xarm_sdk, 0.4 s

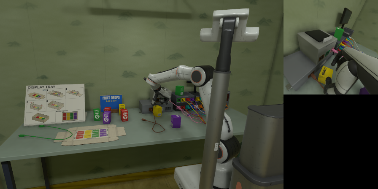R 721 109 922, 31 10 -95, 32 -95 0, 31, tips 22 31 158, 22 104 160, 9 62 98, -14 58 86, -30 55 79. Base. Camera -557 544 1391, 94 -21 -27, -22 -98 1
arm.set_servo_cartesian([720.9, 109.2, 922.0, 179.8, -18.7, 18.5])
arm.set_gripper_position(193)
arm.move_thumb(22.3, 30.6, 158.4)
arm.move_index(22.4, 103.5, 160.3)
arm.move_middle(9.1, 62.3, 98.5)
arm.move_ring(-13.8, 58.1, 86.5)
arm.move_little(-30.5, 55.4, 79.0)
base.move(0.0, 0.0, 0.0)

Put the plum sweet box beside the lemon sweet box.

arm.set_servo_cartesian([721.2, 109.3, 927.9, 179.8, -18.7, 18.5])
arm.set_gripper_position(196)
arm.move_thumb(22.3, 29.6, 158.4)
arm.move_index(22.3, 103.6, 160.2)
arm.move_middle(9.1, 61.3, 104.8)
arm.move_ring(-13.8, 57.1, 93.5)
arm.move_little(-29.5, 55.4, 84.0)
